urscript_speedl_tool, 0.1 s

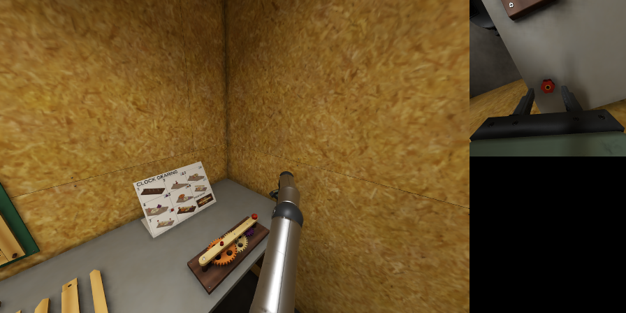R 281 627 760, 0 100 0, -48 0 87, 54. Base. Camera 671, 0 34 94, 100 0 0

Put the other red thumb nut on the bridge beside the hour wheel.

speedl(in_tool([0.001, 0.001, 0.054, 0.00, 0.00, 0.00]), a=5)
rq_move(129)
set_base([0.000, 0.000, 0.00])
